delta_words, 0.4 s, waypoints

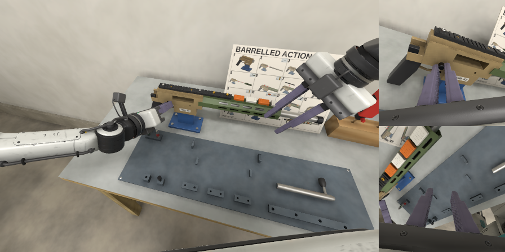R 229 320 276, -35 93 13, 42 28 -87, 38. L -83 416 438, 43 37 83, 84 -50 -21, 12. Base. Head -6 51. Camera 1343, 0 78 63, 100 0 0

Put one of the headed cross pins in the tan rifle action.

R right 0 open 1 L right 0 tipaway 0 open 18 B500500500
